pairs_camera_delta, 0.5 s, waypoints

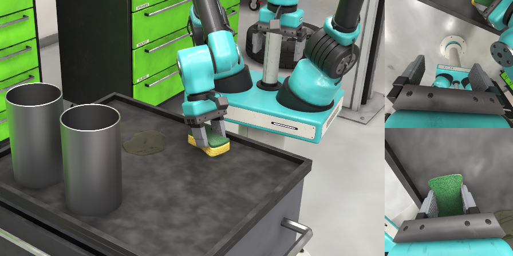R 45 26 1552, 22 96 17, -78 28 -57, 47. L 207 -189 1522, -3 88 47, -90 -23 38, 94. Camera 1711, 3 -88 -47

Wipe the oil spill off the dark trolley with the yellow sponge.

R: position x=-10 y=-18 z=+2 rotation rx=+0.1 ry=-0.1 rz=-0.1 grip=-4 | L: position x=+0 y=+0 z=+0
